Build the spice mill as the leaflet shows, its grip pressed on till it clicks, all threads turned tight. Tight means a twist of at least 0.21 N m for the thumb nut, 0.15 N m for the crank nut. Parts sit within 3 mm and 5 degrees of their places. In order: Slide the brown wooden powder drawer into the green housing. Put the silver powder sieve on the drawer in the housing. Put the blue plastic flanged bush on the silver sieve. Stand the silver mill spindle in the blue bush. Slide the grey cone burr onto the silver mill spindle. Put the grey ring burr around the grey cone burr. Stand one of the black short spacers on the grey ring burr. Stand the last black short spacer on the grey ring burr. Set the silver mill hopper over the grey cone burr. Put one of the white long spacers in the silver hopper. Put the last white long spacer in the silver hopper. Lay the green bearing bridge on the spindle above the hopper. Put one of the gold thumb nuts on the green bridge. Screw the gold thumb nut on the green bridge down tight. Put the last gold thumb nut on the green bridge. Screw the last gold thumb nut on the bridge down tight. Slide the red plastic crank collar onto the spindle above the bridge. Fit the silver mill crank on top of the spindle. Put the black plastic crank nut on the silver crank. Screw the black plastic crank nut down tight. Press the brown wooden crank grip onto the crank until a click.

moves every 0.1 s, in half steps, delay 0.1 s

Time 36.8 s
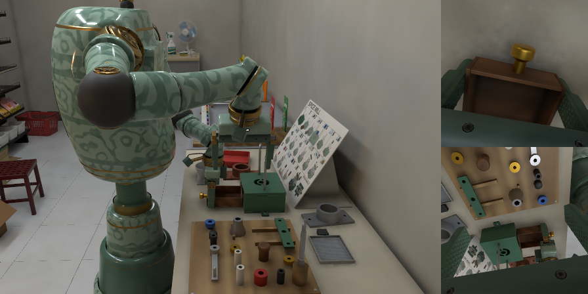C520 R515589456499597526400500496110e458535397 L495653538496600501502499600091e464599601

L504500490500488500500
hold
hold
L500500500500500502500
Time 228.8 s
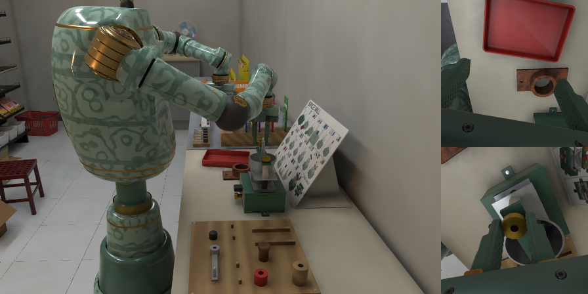C520 R535610551500600500597500478027e508564485 L502603620500600501598500478098e452536670

R500508498
hold
hold
R500500498500546500500
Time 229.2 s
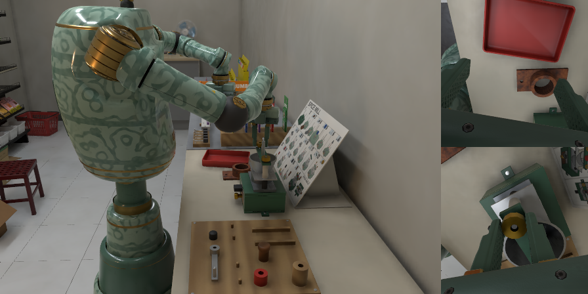C520 R536611552499600500597500478026e508565485 L502603620500600501598500478098e452536670

R500500498500592500500
R500500498500608500500e504494496
R500498498500610500500
R500498498500610498500
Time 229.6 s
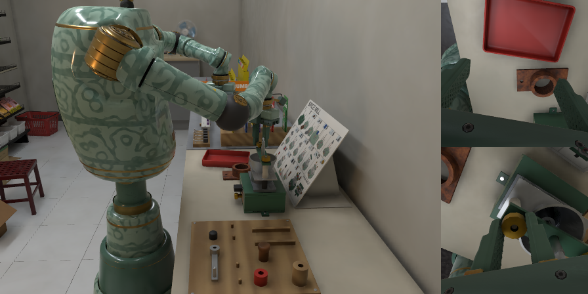C520 R535611552499600500556501417026e509563484 L502603620500600501598500478098e452536670

R500498498500610498500
R500498498500610500500
R500498498500612500500e504492498
R500498498500612500500
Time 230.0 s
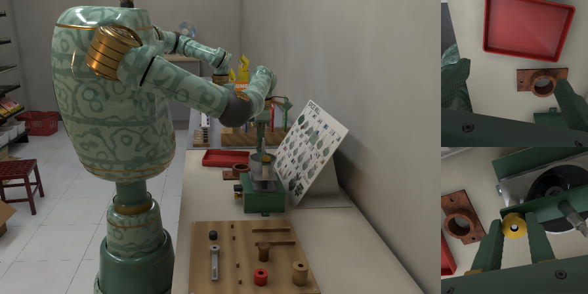C520 R536611552500600501487501401026e510561483 L502603620500600501598500478098e452536670

R500498496500610500500
R500498496500610500500
R500498496498610500500
R500498496498610500500
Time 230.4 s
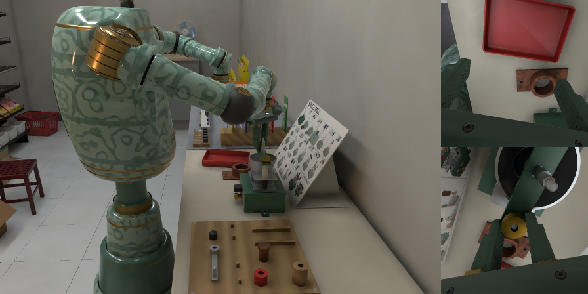C520 R536611552500600500412500452026e512558483 L502603620500600501598500478098e452536670

R500498496500610500500e504492498
R500498496500612500500
R500498496500610500500
R500498496500610500500
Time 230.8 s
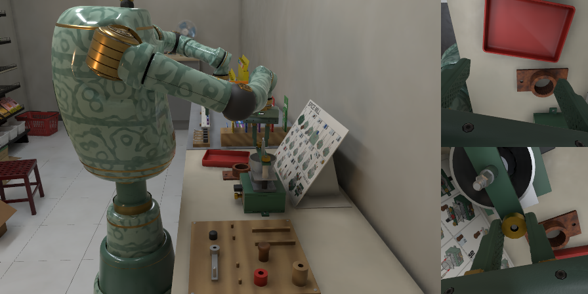C520 R536611552500600500403500523026e512557482 L502603620500600501598500478098e452536670

R500498496498610500500
R498498496500610500500
R498498496500610500500
R498498496500610500500e506488502
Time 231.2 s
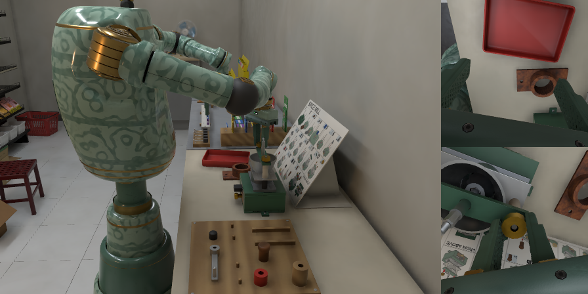C520 R536611552501600500451500587026e514553482 L502603620500600501598500478098e452536670

R498498496500610500500
R498498496500612500500
R498498498500612500500
R498498498500610500500
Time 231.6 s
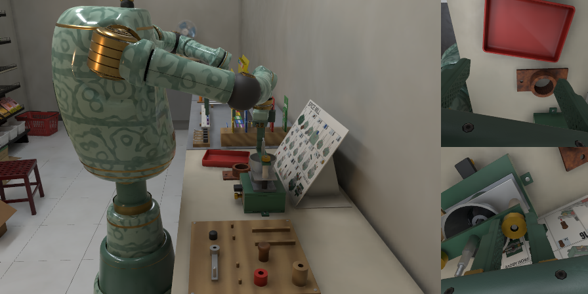C520 R536611552500600500532500595026e515550482 L502603620500600501598500478098e452536670

R498498498500602500500
R498498498500564500500
hold
R498498498500504500500
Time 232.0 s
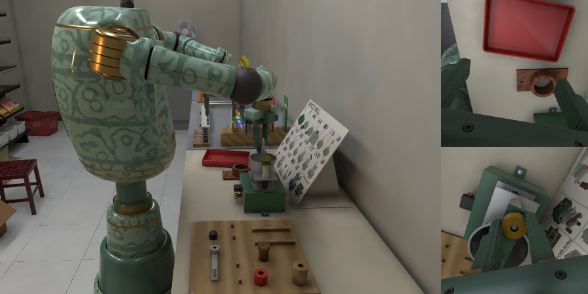C520 R536611552500600500579500561026e516546482 L502603620500600501598500478098e452536670

hold
hold
R498498498500498500510
hold
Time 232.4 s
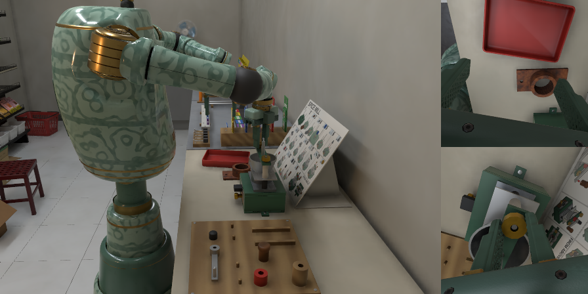C520 R536611552500600500580500560026e516546482 L502603620500600501598500478098e452536670

hold
R500498500
R500500500500492500500
R500500500500456500500
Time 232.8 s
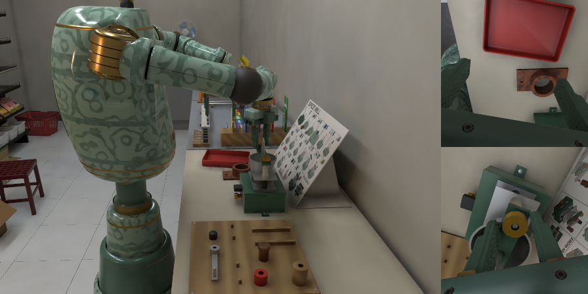C520 R536611551500600500578500562036e516546482 L502603620500600501598500478098e452536670

R498498500500418500500e494520500
R498498500500400500500
R500500500500396500500
R500500500500396500500
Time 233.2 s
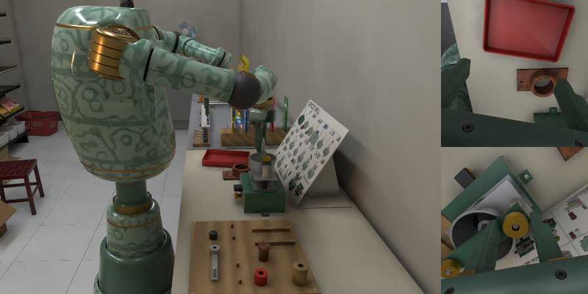C520 R536611551500600500520500598036e515550482 L502603620500600501598500478098e452536670

R500500500500396500500
R500500500500396500500
R498500500500396500500
R498498498500396500500
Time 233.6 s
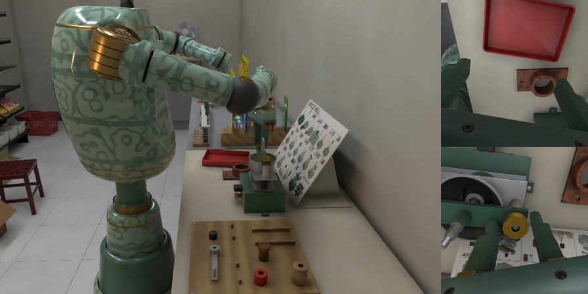C520 R536611552500600500454500589036e514552482 L502603620500600501598500478098e452536670

R498500498500396500500
R500500500500396500500
R500500500500396500500
R500500500500396500500e492518504
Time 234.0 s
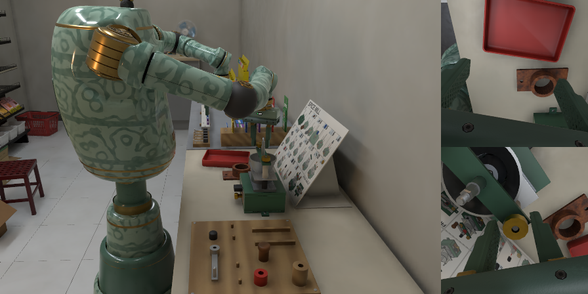C520 R536611551500600500402500521036e513556482 L502603620500600501598500478098e452536670

R500500500500396498500
R498498500500396498500
R498498500500396500500
R500498500500396500500
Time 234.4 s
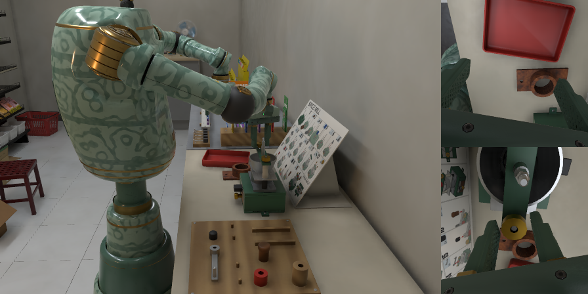C520 R536611551500600500416500445036e511559483 L502603620500600501598500478098e452536670

R500500500500396500500
R500500500500396500500
R498500500500396500500
R498500500500396500500
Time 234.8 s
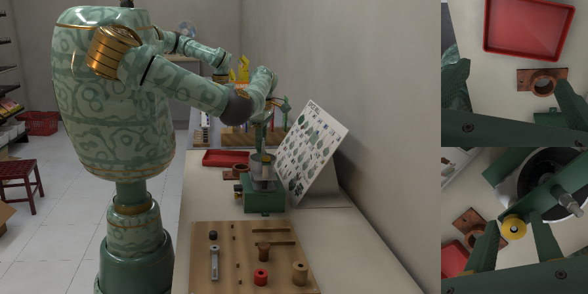C520 R536611551500600500480500402036e510561483 L502603620500600501598500478098e452536670

R498498500500396500500e492516504
R500498500500396500500
R500500500500396500500
R500500498500398500500
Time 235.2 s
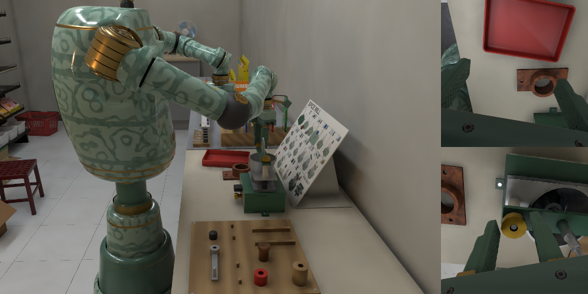C520 R536611551499600500555500416036e509563484 L502603620500600501598500478098e452536670

R500500498502396500500
R500498500502396500500
R498500500500404500500
R498500500500440500500
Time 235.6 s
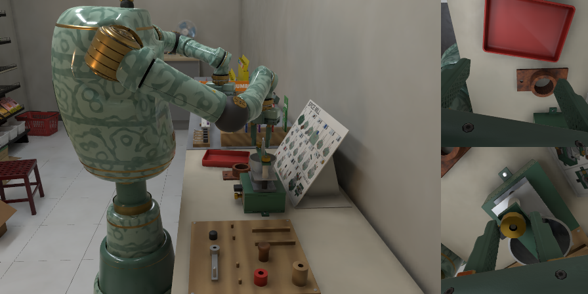C520 R536611551499600500597501477036e508565485 L502603620500600501598500478098e452536670

R498498500500478500500
hold
R500500500
R500500500
R500500500500500500464
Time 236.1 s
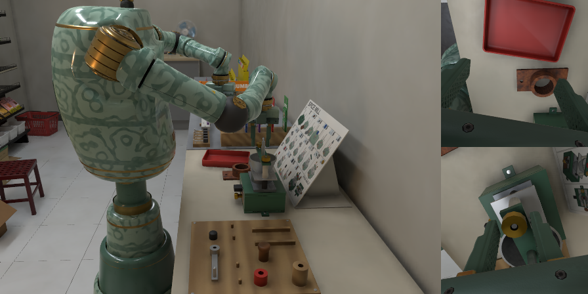C520 R536611551499600500599501487036e508565485 L502603620500600501598500478098e452536670

hold
hold
hold
R500498500500508500500
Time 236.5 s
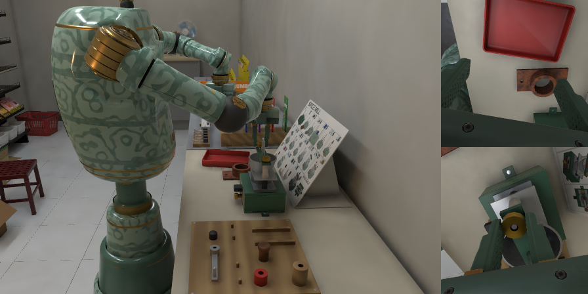C520 R536611551499600500599501487026e508565485 L502603620500600501598500478098e452536670

R500500500500544498500
R500500500500584498500
R500500500500600500500e502498498
R500500500500604500500
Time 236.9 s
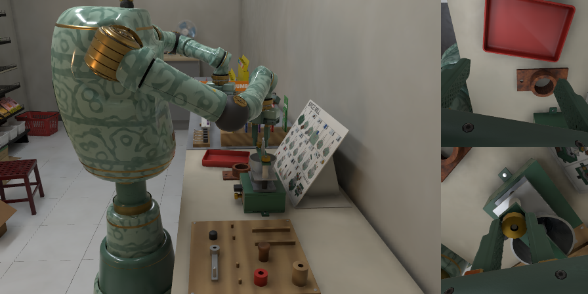C520 R535611552499600500585501448026e509564485 L502603620500600501598500478098e452536670

R500500500500604498500
R500500500500604498500
R500500498500604500500
R500500498500604500500
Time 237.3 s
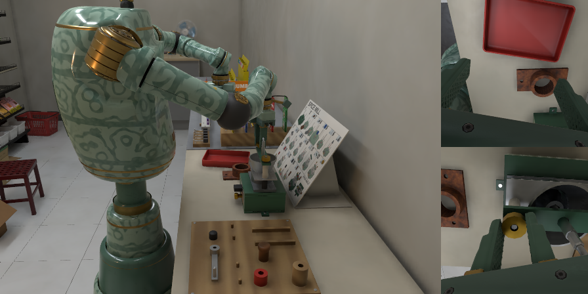C520 R535611552500600501514501401026e510562483 L502603620500600501598500478098e452536670

R502500498500606500500e502494500
R502500498500606500500
R502500498498604500500
R500500498498604500500
